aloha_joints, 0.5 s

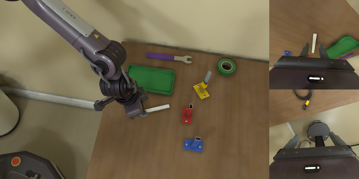R joints 9 -7 -45 104 4 -115 41, 370 63 219, 0 0 -100, 0 -100 0, 110. L joints 27 59 -56 77 -39 -33 -62, 493 449 41, 30 21 -93, -57 82 0, 36. Torso joints 887. Camera 596 106 850, -16 43 -89, 94 35 0
[0.477, 1.031, -0.977, 1.344, -0.686, -0.581, -1.085, 0.32, 0.158, -0.114, -0.787, 1.811, 0.076, -2.003, 0.724, 1.00, 0.887]

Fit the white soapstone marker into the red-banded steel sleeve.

[0.474, 0.978, -1.006, 1.258, -0.611, -0.561, -1.140, 0.32, 0.158, -0.114, -0.787, 1.811, 0.076, -2.003, 0.724, 1.00, 0.887]
